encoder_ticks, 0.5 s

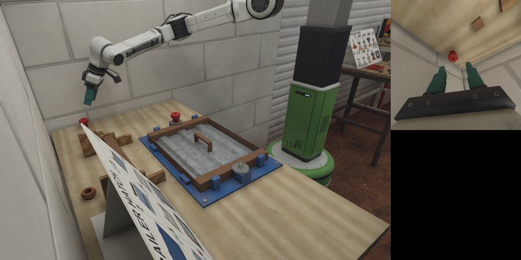R joints 65 76 -98 78 59 -62 50, 940 -366 131, 37 -20 -91, 49 87 1, 47. Torso joints 521. Base. Camera 1095 696 493, -47 -74 -48, -83 55 -4
2786,2917,936,2930,2720,1341,2619,47,521,0,0,2048

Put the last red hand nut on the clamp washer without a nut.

2685,2868,942,2666,2780,1514,2393,47,520,0,0,2048
